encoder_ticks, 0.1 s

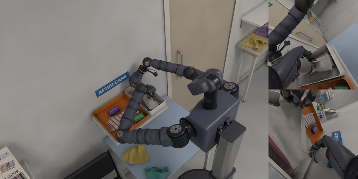R joints 80 5 -61 50 88 -69 -72, 687 52 433, 39 7 -92, -19 98 0, 0, tips 18 41 123, 21 57 126, 4 53 124, -13 50 122, -27 53 109. L joints 73 40 -59 113 82 -74 -18, 494 65 460, 24 3 -97, -14 99 0, 0, tips 16 -42 123, 21 -57 125, 4 -56 124, -12 -52 122, -27 -54 109. Torso joints 880. Base. Camera -460 776 1763, 60 -37 -71, -63 -77 -13
2956,2107,1359,2616,3045,1265,1233,0,18,41,123,21,57,126,4,53,124,-13,50,122,-27,53,109,2880,2501,1375,3337,2985,1205,1844,0,16,-42,123,21,-57,125,4,-56,124,-12,-52,122,-27,-54,109,880,0,0,2048

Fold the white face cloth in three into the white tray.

2966,2118,1366,2623,3049,1250,1236,0,16,49,120,20,50,123,4,52,124,-13,50,122,-27,53,109,2900,2483,1378,3329,2991,1190,1858,0,17,-48,121,21,-51,123,4,-56,124,-12,-52,122,-27,-53,109,880,0,0,2048
